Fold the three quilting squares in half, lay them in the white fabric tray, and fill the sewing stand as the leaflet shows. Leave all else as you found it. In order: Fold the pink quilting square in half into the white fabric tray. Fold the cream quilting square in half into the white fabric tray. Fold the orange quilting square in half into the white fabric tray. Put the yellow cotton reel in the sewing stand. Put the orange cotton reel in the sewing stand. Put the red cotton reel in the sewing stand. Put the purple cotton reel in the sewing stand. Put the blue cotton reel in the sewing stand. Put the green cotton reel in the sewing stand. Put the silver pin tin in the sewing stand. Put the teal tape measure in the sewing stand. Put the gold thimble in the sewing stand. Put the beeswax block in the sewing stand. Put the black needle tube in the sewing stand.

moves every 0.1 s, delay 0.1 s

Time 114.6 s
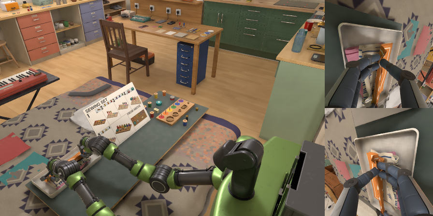C534 R386745495457586529570552450000t500494644i512505646m488505646e501727434 L358745456457586529430448549000t500510646i512494646m488495647e456727369

R507509496497501495500 L507509494497500495500
R506507497497501496500 L505507495498500496500
hold
hold
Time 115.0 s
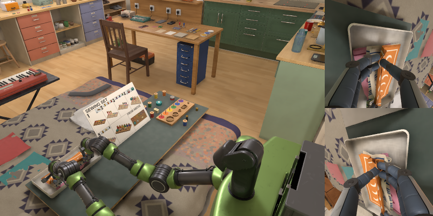C534 R388748494463589526572545448000t500494644i512505646m488505646e501726434 L361748454463589526427455551000t500510646i512494646m488495647e456726369

hold
hold
R504500498500500499500 L503500497499499499500
R505500497499500498500 L504500496498499498500
R507500496498500497500 L505500496497500497500
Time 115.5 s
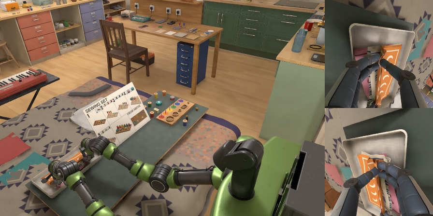C534 R388749494464590525573544447000t500494644i512505646m488505646e501726435 L361749454464590525426456551000t500510646i512494646m488495647e456726369

R508500495497500496500 L506501495497500496500
R509500495497500495500 L507500495497500496500
R509501495497500495500 L507501494497500495500
R509501495497500496500 L506500494497500496500
